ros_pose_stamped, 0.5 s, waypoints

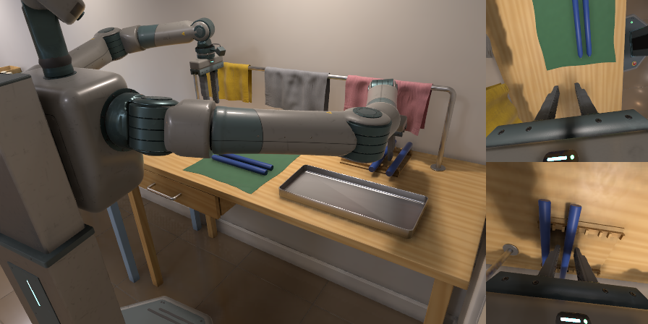R 704 -607 831, 34 -4 -94, 13 99 0, 36. L 625 8 979, 0 0 -100, -99 13 0, 40. Base. Camera -428 -751 1419, 75 46 -48, 48 -87 -8
right_pose: {position: {x: 0.7039, y: -0.6067, z: 0.8308}, orientation: {x: 0.065, y: 0.983, z: -0.009, w: 0.172}}
right_gripper: {position: 0.0360}
left_pose: {position: {x: 0.6251, y: 0.0083, z: 0.9793}, orientation: {x: 0.658, y: -0.753, z: -0.001, w: 0.001}}
left_gripper: {position: 0.0402}
base: {forward: 0.0000, left: 0.0000, turn_left: 0.000}

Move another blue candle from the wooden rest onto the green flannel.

right_pose: {position: {x: 0.7039, y: -0.6066, z: 0.8309}, orientation: {x: 0.065, y: 0.983, z: -0.011, w: 0.174}}
right_gripper: {position: 0.0280}
